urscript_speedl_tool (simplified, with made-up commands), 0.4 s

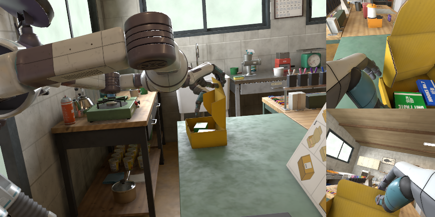R 217 203 1237, 64 63 44, 70 -71 1, 0, tips 24 52 151, 30 71 155, 6 67 154. L 193 386 1407, -17 84 -51, -98 -20 -1, 90, tips 21 -3 153, 30 -113 155, 5 -114 155. Base. Camera 1280, -2 23 97, 100 9 0

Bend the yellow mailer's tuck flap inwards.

right: speedl(in_tool([-0.005, -0.028, 0.013, -0.61, 0.01, -0.29]), a=5)
right: rq_move(255)
right: set_thumb([0.000, 0.000, 0.000])
right: set_index([-0.001, 0.003, 0.002])
right: set_middle([0.000, 0.000, 0.000])
left: speedl(in_tool([0.000, 0.000, 0.003, 0.00, 0.00, 0.00]), a=5)
left: rq_move(94)
left: set_thumb([0.000, 0.000, 0.000])
left: set_index([0.000, 0.000, 0.000])
left: set_middle([0.000, 0.000, 0.000])
set_base([0.000, 0.000, 0.000])
